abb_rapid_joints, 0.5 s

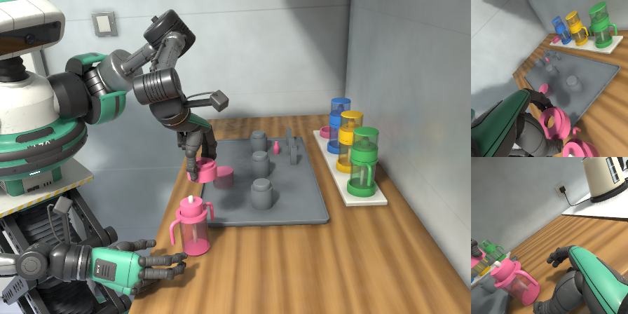R joints 67 48 -77 106 -137 10 -80, 548 27 47, -2 94 -34, 100 2 0, 74, tips 15 2 124, 24 91 125, 6 91 125, -10 40 66, -22 39 60. L joints 133 18 -121 77 113 -115 160, 520 163 169, 0 0 -100, 41 -91 0, 54, tips 15 -12 124, 24 -81 125, 6 -80 125, -10 -42 56, -22 -42 51. Torso joints 199. Base. Camera 1083 -321 516, -63 66 -41, 74 67 -5
T_ROB_R: MoveAbsJ [66.7,48.0,-77.5,105.5,-136.7,9.7,-79.8], vmax, fine, tool0;
T_ROB_R: g_MoveTo 74.0;
T_ROB_R: Set_thumb [14.9,2.1,124.1];
T_ROB_R: Set_index [24.2,91.0,125.0];
T_ROB_R: Set_middle [6.1,91.2,125.0];
T_ROB_R: Set_ring [-10.1,40.2,65.8];
T_ROB_R: Set_little [-21.5,39.1,60.2];
T_ROB_L: MoveAbsJ [132.8,17.8,-120.9,77.1,112.8,-115.1,159.8], vmax, fine, tool0;
T_ROB_L: g_MoveTo 53.6;
T_ROB_L: Set_thumb [15.1,-11.8,124.3];
T_ROB_L: Set_index [23.8,-80.9,125.4];
T_ROB_L: Set_middle [6.3,-80.0,124.9];
T_ROB_L: Set_ring [-10.5,-42.1,56.0];
T_ROB_L: Set_little [-22.0,-41.6,50.7];
Set_torso [199.3];
Set_base [0.0,0.0,0.0];

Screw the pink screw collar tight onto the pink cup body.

T_ROB_R: g_MoveTo 74.3;
T_ROB_R: Set_thumb [15.2,1.8,124.0];
T_ROB_R: Set_index [24.1,90.4,125.0];
T_ROB_R: Set_middle [6.1,90.5,125.0];
T_ROB_R: Set_ring [-10.2,40.3,65.7];
T_ROB_R: Set_little [-21.4,38.8,60.2];
T_ROB_L: MoveAbsJ [130.6,2.7,-131.3,59.7,128.9,-112.9,166.5], vmax, fine, tool0;
T_ROB_L: g_MoveTo 38.7;
T_ROB_L: Set_thumb [15.1,-32.8,121.3];
T_ROB_L: Set_index [22.7,-69.9,124.0];
T_ROB_L: Set_middle [6.3,-69.9,122.9];
T_ROB_L: Set_ring [-10.5,-43.1,56.0];
T_ROB_L: Set_little [-21.3,-40.8,51.0];
Set_base [0.0,-0.1,0.0];
